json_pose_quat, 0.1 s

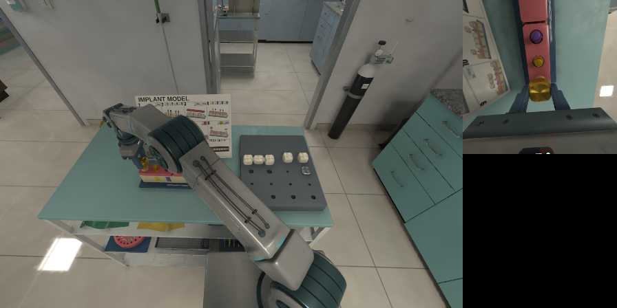R 512 506 122, -1 0 -100, -100 4 1, 40. Base. Camera 2 149 736, 66 -1 -75, -2 -100 0
{"arm": {"position": [0.512, 0.506, 0.122], "rotation": [0.005, 0.692, -0.722, -0.005], "gripper": 0.040}, "base": [0.000, 0.000, 0.000]}

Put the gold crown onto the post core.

{"arm": {"position": [0.512, 0.505, 0.109], "rotation": [0.004, 0.691, -0.722, -0.005], "gripper": 0.030}}
